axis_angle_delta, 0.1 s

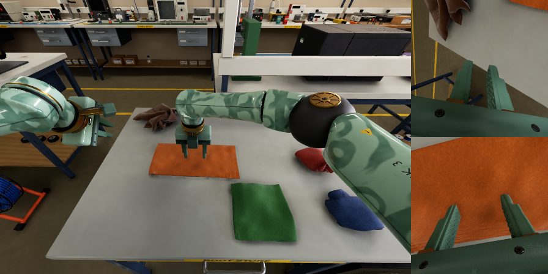R 571 38 831, 0 0 -100, -3 -100 0, 56. L 554 292 962, 62 0 -78, -78 0 -62, 20. Base. Head 0 43. Camera 198 0 1267, 73 0 -68, 0 -100 0

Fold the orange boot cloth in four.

right position: 0.0 0.0 -1.1; rotation: 0.80 -0.55 -0.25 0.1
left position: 0.0 0.0 0.0; rotation: -0.37 0.45 -0.81 0.1
base: 0.0 0.0 0.0
